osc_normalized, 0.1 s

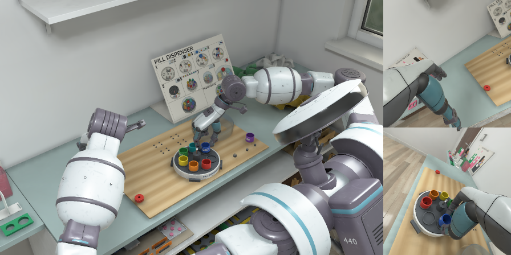R 688 -104 77, 0 0 -100, 36 93 0, 16, tips 21 34 153, 23 85 155, 9 56 78. L 613 383 288, 0 0 -100, -100 0 0, 119, tips 22 14 152, 30 -130 154, 6 -130 154. Base. Camera -297 808 1147, 61 -52 -59, -65 -76 0

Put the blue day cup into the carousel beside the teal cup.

[-0.001, -0.003, -0.011, 0.000, 0.000, 0.000, 0.98, 0.000, 0.000, 0.000, 0.000, 0.000, 0.000, 0.000, 0.000, 0.000, 0.000, 0.000, 0.000, 0.000, 0.000, 0.000, -1.00, 0.000, 0.000, 0.000, 0.000, 0.000, 0.000, 0.000, 0.000, 0.000, 0.000, 0.000, 0.000]
